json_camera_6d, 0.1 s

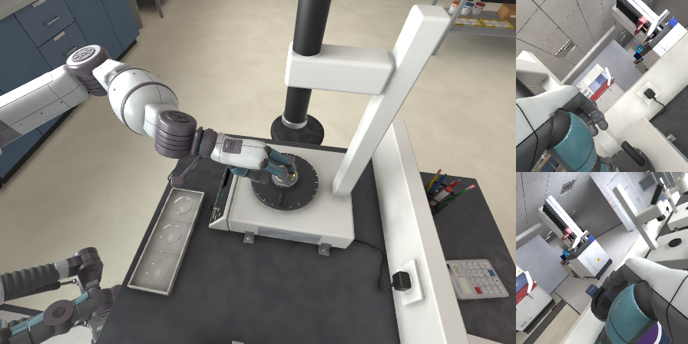R -151 188 211, 88 -5 48, 34 77 -54, 119, tips 21 -14 152, 30 130 154, 6 130 155. L 40 12 613, 59 41 69, -79 14 59, 48, tips 22 -24 153, 34 -92 155, 9 -92 154. Camera 701, 1 -60 -80
{"right": {"position": [-0.151, 0.188, 0.211], "rotation": [0.337, -0.636, -0.694, 0.341, 0.769, -0.540], "gripper": 0.119, "thumb": [0.021, -0.014, 0.152], "index": [0.030, 0.130, 0.154], "middle": [0.006, 0.130, 0.155]}, "left": {"position": [0.040, 0.012, 0.613], "rotation": [-0.147, 0.899, -0.413, -0.791, 0.144, 0.595], "gripper": 0.048, "thumb": [0.022, -0.024, 0.153], "index": [0.034, -0.092, 0.155], "middle": [0.009, -0.092, 0.154]}}

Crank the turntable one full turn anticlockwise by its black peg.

{"right": {"position": [-0.151, 0.188, 0.211], "rotation": [0.336, -0.636, -0.694, 0.341, 0.769, -0.540], "gripper": 0.119, "thumb": [0.021, -0.014, 0.152], "index": [0.030, 0.130, 0.154], "middle": [0.006, 0.130, 0.155]}, "left": {"position": [0.041, 0.021, 0.608], "rotation": [-0.011, 0.878, -0.479, -0.847, 0.247, 0.471], "gripper": 0.048, "thumb": [0.022, -0.024, 0.153], "index": [0.034, -0.091, 0.155], "middle": [0.009, -0.093, 0.154]}}
